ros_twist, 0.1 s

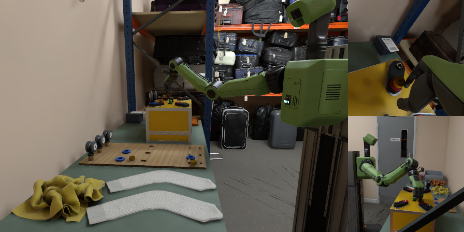R 503 -673 239, -4 -1 -100, 25 -97 0, 15, tips 15 25 124, 15 67 125, 6 44 74, -10 40 66. Base. Camera 704 724 391, -16 -97 -20, -99 17 0

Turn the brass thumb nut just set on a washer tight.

twist: {linear: {x: 0.027, y: -0.065, z: -0.002}, angular: {x: 0.01, y: -0.13, z: 0.11}}
gripper: {position: 0.016}
thumb: {thumb_x: 0.000, thumb_y: 0.000, thumb_z: 0.000}
index: {index_x: 0.000, index_y: 0.000, index_z: 0.000}
middle: {middle_x: 0.000, middle_y: 0.000, middle_z: 0.000}
ring: {ring_x: 0.000, ring_y: 0.000, ring_z: 0.000}
cmd_vel: {linear: {x: 0.000, y: 0.000}, angular: {z: 0.00}}
